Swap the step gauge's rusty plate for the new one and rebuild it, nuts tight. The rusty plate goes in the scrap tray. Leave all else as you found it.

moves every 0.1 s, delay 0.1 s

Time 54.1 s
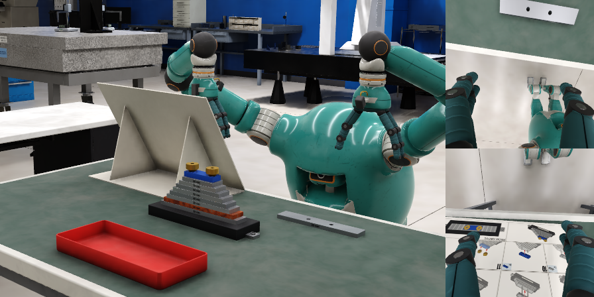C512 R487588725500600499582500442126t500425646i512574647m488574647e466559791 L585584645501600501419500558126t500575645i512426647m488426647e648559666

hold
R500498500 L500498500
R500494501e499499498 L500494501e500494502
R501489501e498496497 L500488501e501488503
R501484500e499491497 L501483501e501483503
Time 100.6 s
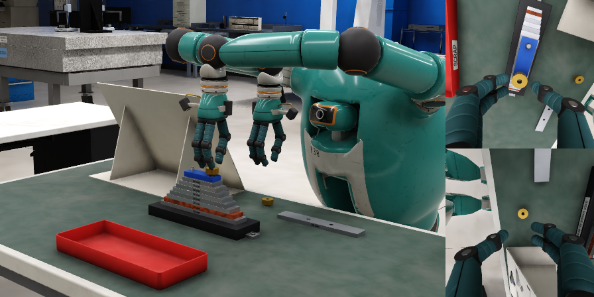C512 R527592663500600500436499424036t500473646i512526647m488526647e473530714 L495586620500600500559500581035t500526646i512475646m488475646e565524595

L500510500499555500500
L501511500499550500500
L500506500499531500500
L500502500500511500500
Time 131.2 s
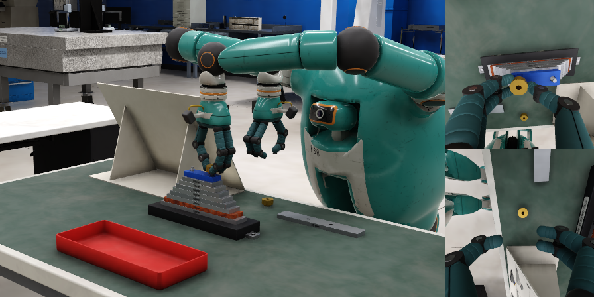C512 R527592663500600500435500424048t500467629i512532631m488531630e473529714 L494589621500600500426500568018t500518645i512484646m488483646e565523596

L499499499501441500500
L499499499501442500500t500484494
L500499499500442500500t500485494i500512496
L500499499500441500500e501489505
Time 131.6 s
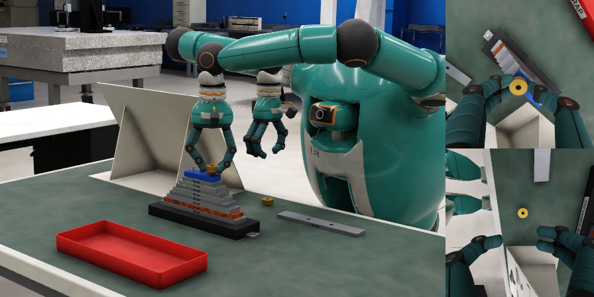C512 R527592663500600500436500424048t500467629i512532631m488531630e473529714 L494589620500600500401500486018t500518645i512483646m488483646e564520598

L500500499500441500500t500486494i500511496m500511496
L501500499500442500500t500487495i500510496
L501499499501442501500t500488495m500510496
L501499499501442501500i500509497m500510497e501487506
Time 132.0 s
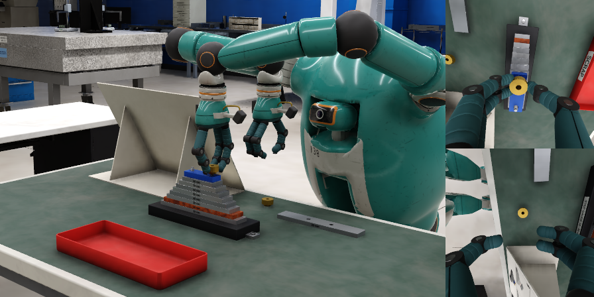C512 R527592663500600500435500424048t500467629i512532631m488531630e473529714 L494589620500600500447500415018t500518645i512483646m488483646e564516600

L501498500500441500500
L501498501500441499500t500487495i500510497
L501498500501442500500m500510496
L501498500501446500500
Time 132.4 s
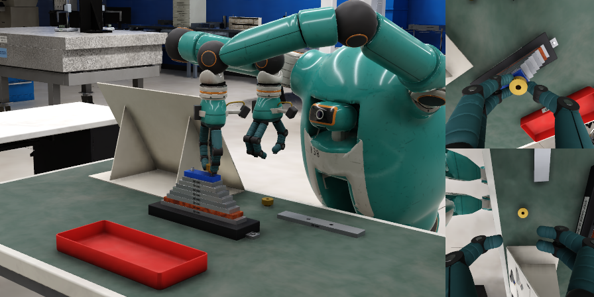C512 R527592663500600500435500424048t500467629i512532631m488531630e473529714 L494588620500600500533500406018t500518645i512483646m488483646e565510603

L501498500500466500500
L500499501500488500500
hold
hold
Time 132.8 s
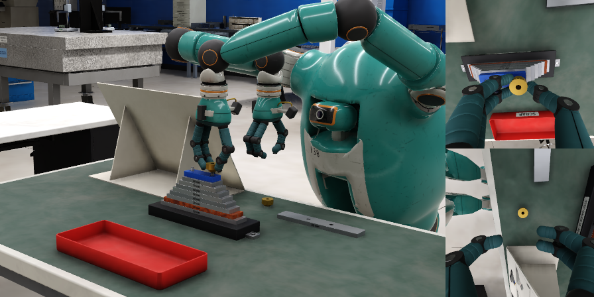C512 R527592663500600500435500424048t500467629i512532631m488531630e473529714 L495588620500600500568500427018t500518645i512483646m488483646e565508605

L501491498500504500500
R499499499500503500500 L503482496500509500500
R496497495500520500500e501493501 L508478489500517500500
R491494490500539500500e502490502 L514482480500526500500
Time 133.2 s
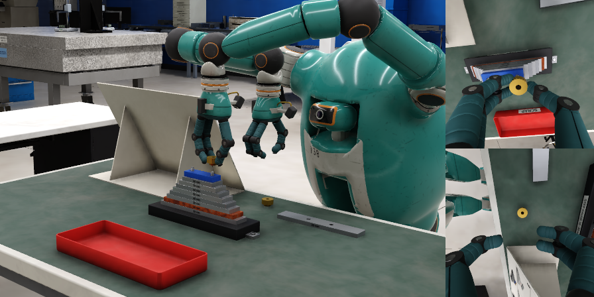C512 R527591662500600500431500427048t500467629i512532631m488531630e473529714 L495583619500600500560500420018t500518645i512483646m488483646e566506605

R484490484501549500500e502490502 L522493468500534500500
R479488479501552500500e503489500 L529506460499538499500
R477488476501552500500e503490498 L532520455499540499500
R475486474500553501500e504489497 L532528455500540500500
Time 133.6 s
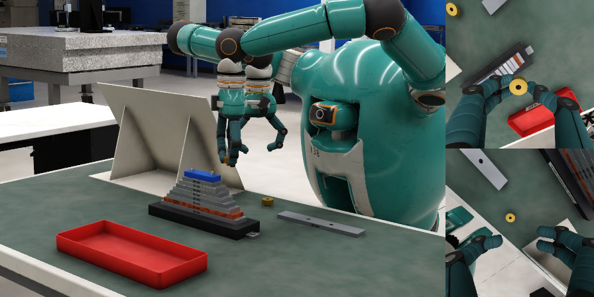C512 R519587655501600500400501492048t500467629i512532631m488531630e474525715 L506582604500600500513500401018t500518645i512483646m488483646e576506595

R473486473500553501500e506489494 L530537459500538500500
R473488473500553501500 L527543463499535499500
R472490473500553501500 L522549469499532499500
R472491472500553501500 L516552476500528500500
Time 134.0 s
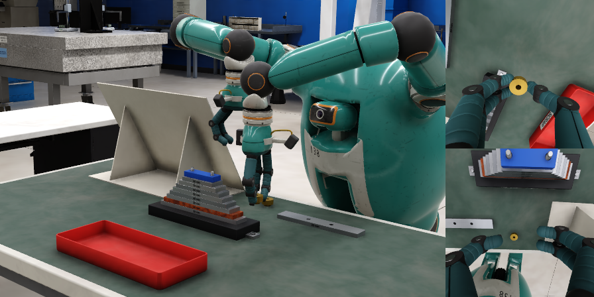C512 R507581644500600500426500567048t500467629i512532631m488531630e476520712 L518599586501600500459500409018t500518645i512483646m488483646e588516582

R473494472500553501500 L510545486500521500500
R475498474500553501500 L505534494499513500500e497515497
R476502476500553501500 L501522498499506500500
R478508479500552501500e509499485 L500514500
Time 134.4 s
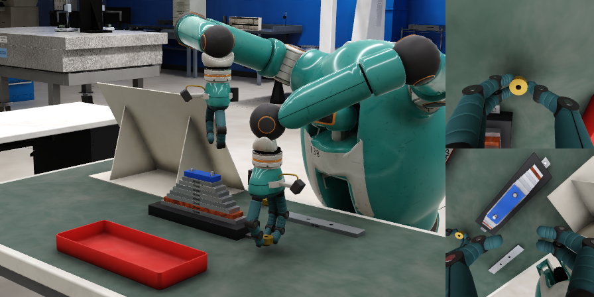C512 R496579632500600500497500600048t500467629i512532631m488531630e479519706 L522617581501600500435500424018t500518645i512483646m488483646e589526577

R483518483500549501500 L500508500
R488525487499543501500
R494532494499528500500
R498535498500512500500 Li500511496
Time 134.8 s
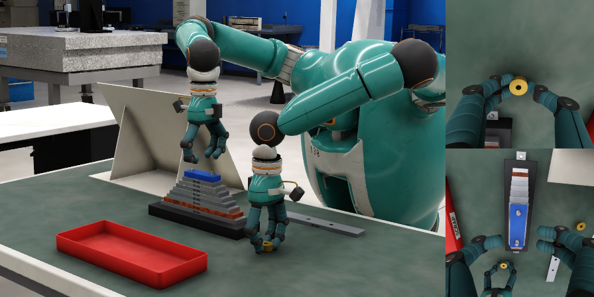C512 R489588625500600500561500579048t500467629i512532631m488531630e482521699 L521620581501600499435500424018t500518645i512483646m488483646e588528578

R499536500
R500534500
R501527500 Lt500486495m500510497
R501518500 Li500511496
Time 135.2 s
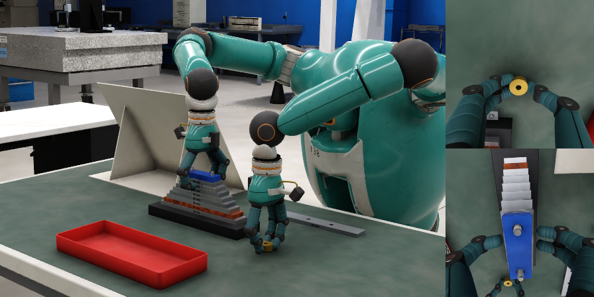C512 R488603625501600501565499576048t500467629i512532631m488531630e481529698 L521620581501600499435500424018t500518645i512483646m488483646e588528578

R500509500
hold
hold
Rt500503500i500496500m500496500 L500500500t500490496i500508497m500508498
Rt500504500i500495500m500495500 Lt500497499i500503499m500503499
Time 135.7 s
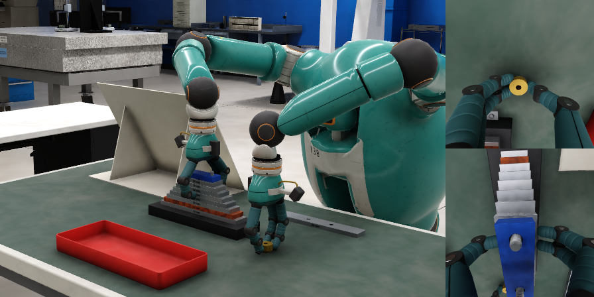C512 R489606625500600500565500576047t500467629i512532631m488531630e480531697 L521620581501600499435500424018t500518645i512483646m488483646e588528578

Ri500495500 Lt500501500i500499500m500499500
Rt500506500i500495500m500495500 Lt500502500i500498500m500498500
Ri500495500m500495500 Lt500503500i500497500m500497500
Ri500495500m500495500 L500498500t500504500i500496500m500496500
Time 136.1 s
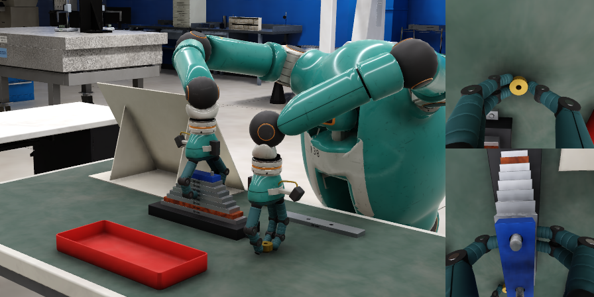C512 R489606625500600500565500576036t500472629i512526631m488526630e480531697 L521620581501600499435500424023t500521645i512481646m488481646e588528578

Rt500498500i500495500m500495500 L500489500t500505500i500494500m500494500
Rt500503498i500497499m500497499 L501477501t500504500
Rt500513494i500490495m500490496 L505461504t500503500
Rt500522488i500484491m500484491 L509449507i500498500
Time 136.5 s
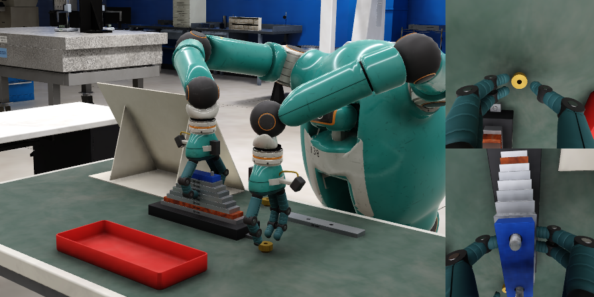C512 R489606625500600500565500576033t500473629i512523631m488522630e480531697 L522613581501600499435500424033t500526645i512475646m488475646e590525578

Rt500522487i500482490m500482490 L516446511
Rt500523487i500480490m500480490 L522451515501500500500e526473502
Rt500523487 L520463514e522477503
L515477510
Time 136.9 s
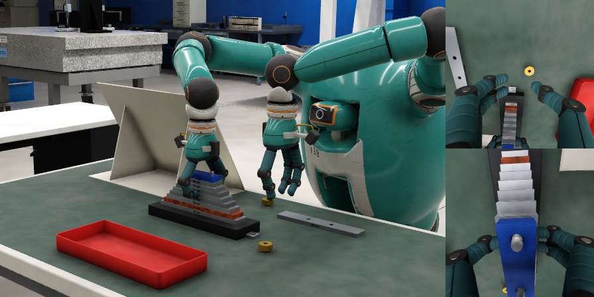C512 R488606625500600500565500576030t500475629i512522630m488522630e480531697 L529590586500600500435500424035t500527645i512474646m488475646e600513578

R500497500 L508489505
R500494500
R500488500
R500482500
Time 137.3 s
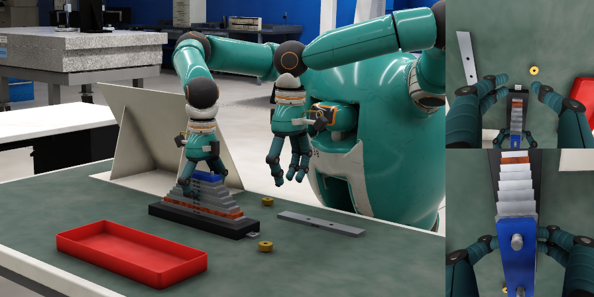C512 R488606625501600501565499576030t500475629i512522631m488522631e480531697 L532586588500600500435500424035t500527645i512474646m488475646e604510578

R500478500499500501500
R501476500
R501483500
hold
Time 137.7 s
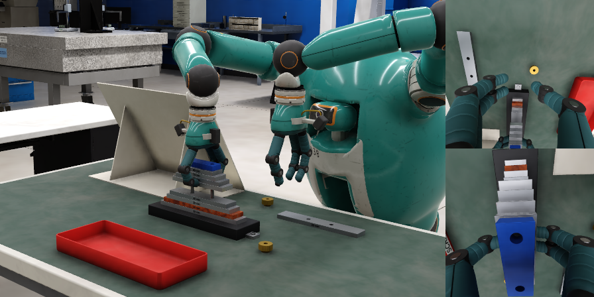C512 R488599625500600500565500576029t500475630i512522631m488522631e481528698 L532586588500600500435500424035t500527645i512474646m488475646e604510578

R500497500
hold
Lm500499500
Lt500507502i500493502m500493502
Lt500522505i500478504m500477504
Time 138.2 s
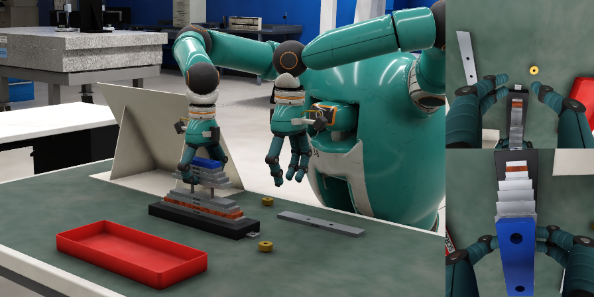C512 R488598625500600500565500576029t500475630i512522631m488522631e481527698 L532586588500600500435500424035t500527645i512474646m488474646e604510578

Lt500535503i500462502m500462502
Lt500539498i500462498m500462498
Lt500526496i500473496m500473496
Lt500515496
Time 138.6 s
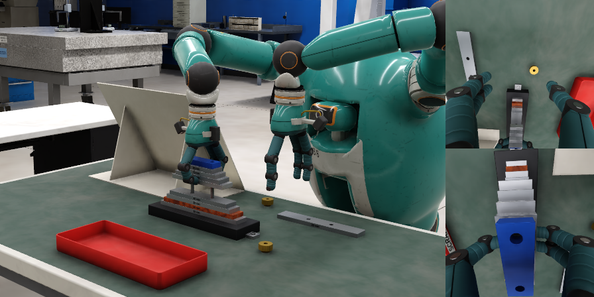C512 R488598625500600500565500576029t500475630i512522631m488522631e481527698 L532586588500600500435500424103t500560649i512440650m488440650e604510578

hold
hold
hold
R501489500 Lt500495500i500504500m500504500
